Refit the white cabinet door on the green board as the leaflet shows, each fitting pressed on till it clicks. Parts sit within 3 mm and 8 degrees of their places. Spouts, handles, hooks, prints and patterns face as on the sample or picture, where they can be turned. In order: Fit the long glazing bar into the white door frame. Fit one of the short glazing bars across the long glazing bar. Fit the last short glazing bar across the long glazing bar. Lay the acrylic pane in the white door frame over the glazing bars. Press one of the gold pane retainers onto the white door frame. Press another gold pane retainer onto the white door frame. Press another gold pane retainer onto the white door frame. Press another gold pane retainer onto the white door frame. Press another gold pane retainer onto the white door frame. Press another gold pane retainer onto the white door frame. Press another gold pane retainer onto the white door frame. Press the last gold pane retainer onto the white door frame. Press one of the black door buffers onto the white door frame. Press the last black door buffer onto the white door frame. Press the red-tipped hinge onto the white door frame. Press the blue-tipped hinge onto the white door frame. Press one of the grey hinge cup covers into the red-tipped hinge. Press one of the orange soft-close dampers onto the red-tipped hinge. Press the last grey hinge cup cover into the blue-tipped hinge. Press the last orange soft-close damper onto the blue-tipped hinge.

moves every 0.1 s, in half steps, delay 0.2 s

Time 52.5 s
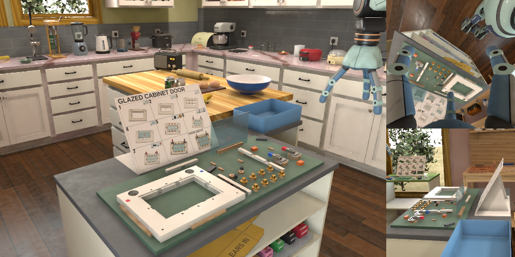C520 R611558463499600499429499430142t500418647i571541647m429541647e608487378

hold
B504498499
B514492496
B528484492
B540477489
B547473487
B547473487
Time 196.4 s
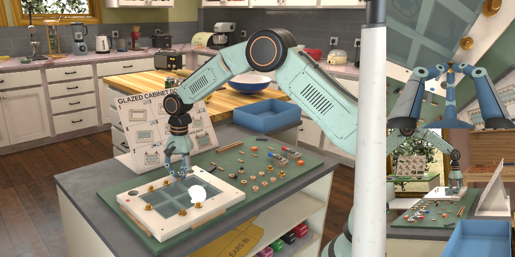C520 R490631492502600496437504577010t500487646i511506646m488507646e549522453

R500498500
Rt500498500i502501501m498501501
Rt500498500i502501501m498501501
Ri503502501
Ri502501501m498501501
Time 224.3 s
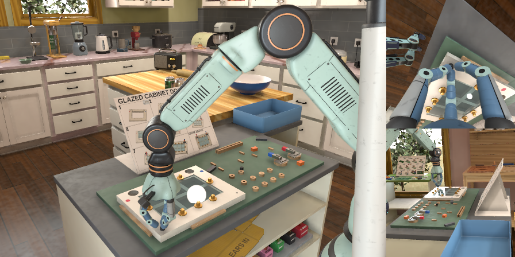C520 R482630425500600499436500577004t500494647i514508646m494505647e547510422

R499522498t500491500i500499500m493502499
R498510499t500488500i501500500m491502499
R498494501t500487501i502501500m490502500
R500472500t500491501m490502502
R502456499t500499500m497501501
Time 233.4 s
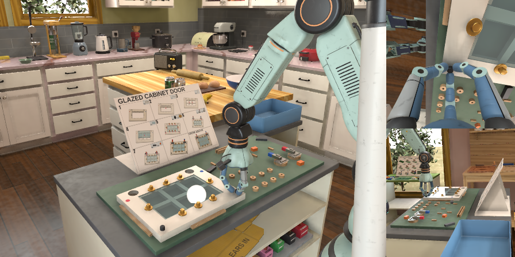C520 R536631470503600497464504593016t500484646i513508646m485507646e574498440

R502484499506500507500t500505500i496497500m505498500
Rt500505500i496497500m505497500
R500500500t500505500i496498500m504497500
R500506500t500505500i496498500m505497500
R502510499t500504500i496498500m505497500
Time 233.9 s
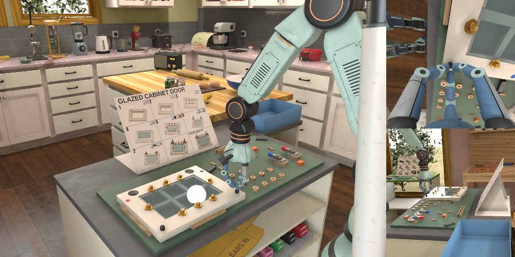C520 R536628470500600499464500593004t500491647i509505647m491505647e577496437

R502516499t500503498i497498498m504498498
R502522499t500505498i494496497m506496497
R500524500t500506497m506496496
R499526498t500509496i489494494m511494494
R499526498t500513494i485491491m516491491
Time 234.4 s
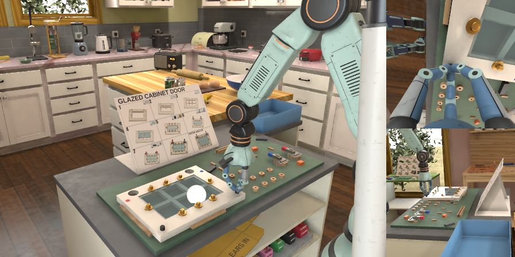C520 R536630470499600500464500593000t500493647i507504647m493504647e575497439

R499524498t500513494m516491491
R499512498t500508496i490494494m511494494
R499498498t500498499i499499498m501499498
R500478500t500492500i505503500m495503500
R500462500t500492500i506503500m494503500
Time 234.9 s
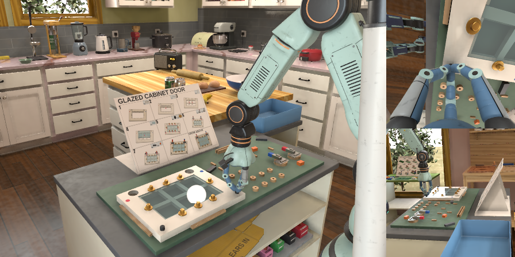C520 R536630470500600500464500593000t500494647i507504647m493504647e576497438

R502470499
R500490500
hold
hold
R512498513500498500500t500494500i505503500m495503500
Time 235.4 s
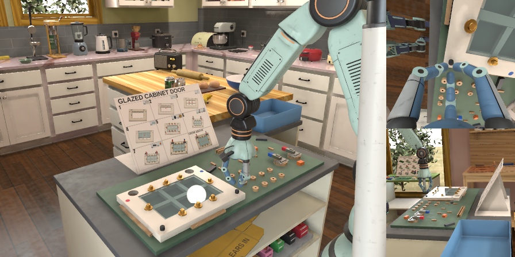C520 R536625470500600499464500593013t500486647i512507646m488507647e579495436

R527494530500496500500t500486500i512507500m488507500
R546492554500494500500m489506500
R560490571500492500500t500492500
R569492579502490499500
R572496582502490499500
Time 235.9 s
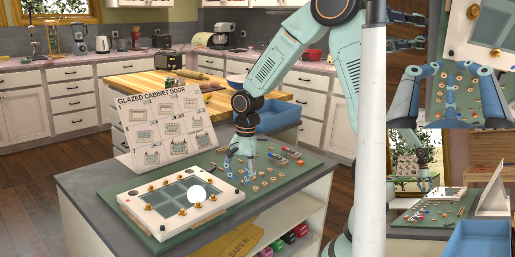C520 R543624478499600499461501592036t500473647i522513646m478513647e582495438

R572500582502490499500
R574502584501490498500
R572502582501490498500
R572502584501490498500
R572500584501490498500
